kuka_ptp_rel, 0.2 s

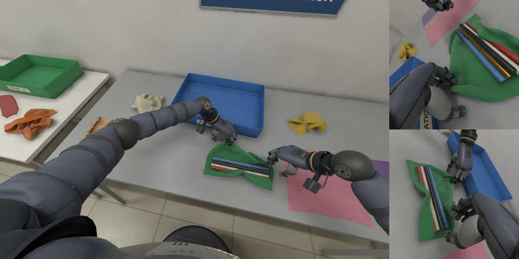R joints 1 55 -13 126 59 -65 -6, 413 -241 102, 0 0 -100, 73 68 0, 30, tips 15 24 124, 21 69 125, 4 69 125, -13 70 121, -28 72 109. L joints 59 11 -75 58 93 -58 -62, 555 -43 19, 0 -2 -100, 9 100 -2, 49, tips 15 -15 124, 21 -79 125, 4 -79 125, -12 -79 121, -28 -81 109. Torso joints 788. Base. Head 10 52. Camera 124 13 642, 60 11 -79, 17 -98 0

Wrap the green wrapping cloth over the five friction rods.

R: GRIP(30.4)
L: PTP_REL {A1 0.00, A2 0.20, A3 0.12, A4 0.00, A5 0.09, A6 -0.14, A7 -0.22}
L: GRIP(55.0)
L: SET_thumb({thumb_x -0.1, thumb_y 2.6, thumb_z 0.0})
L: SET_index({index_x 0.0, index_y -1.9, index_z 0.0})
L: SET_middle({middle_x 0.0, middle_y -2.4, middle_z 0.0})
L: SET_ring({ring_x 0.0, ring_y -3.2, ring_z 0.0})
L: SET_little({little_x 0.0, little_y -2.4, little_z 0.0})
